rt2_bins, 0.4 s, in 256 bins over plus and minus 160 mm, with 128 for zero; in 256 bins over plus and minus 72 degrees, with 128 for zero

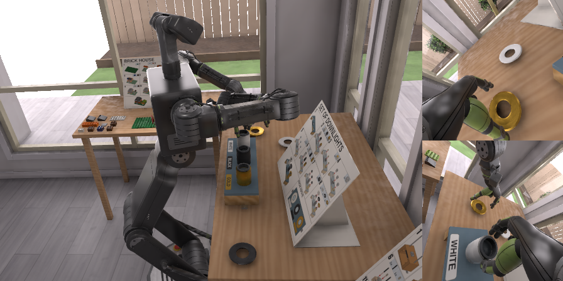R 300 112 959, 7 -3 -100, 75 66 4, 56, tips 15 11 125, 24 82 126, 7 82 126, -10 40 65, -21 39 59. L 420 301 869, 0 1 -100, -95 31 1, 96, tips 15 10 124, 24 -104 125, 6 -104 126, -10 -40 66, -22 -39 59. Base. Camera -52 -1200 1752, 13 84 -52, 98 -21 -8

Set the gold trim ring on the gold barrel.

0 128 128 128 128 128 128 106 128 128 128 128 128 128 128 128 128 128 128 128 128 128 128 124 123 122 128 127 128 0 128 128 128 128 128 128 128 128 128 128 128 128 128 128 128 128 128 128
